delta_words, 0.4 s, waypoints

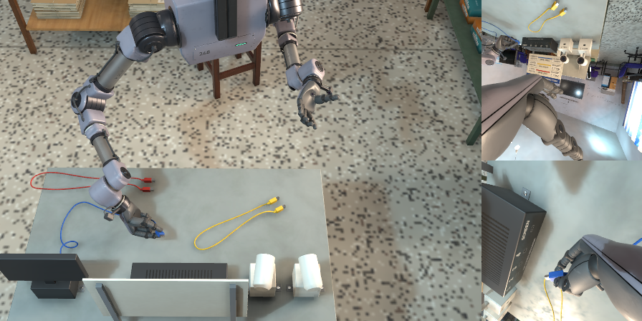R -260 1521 814, 95 20 -22, -23 97 -12, 0, tips 14 36 124, 21 56 126, 5 45 62, -12 43 56, -28 40 51. L 277 1270 1118, 39 -50 -78, 65 -45 61, 96, tips 15 12 123, 26 -105 124, 5 -106 125, -16 -106 122, -40 -102 103. Base. Camera 1605, 1 81 59, 100 -1 0

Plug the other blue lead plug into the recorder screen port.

R left 17 down 13 near 36 tipaway 16 cw 16 tipright 11t505518494i499482492m500499501r500499501l500500500 L right 0t500500500
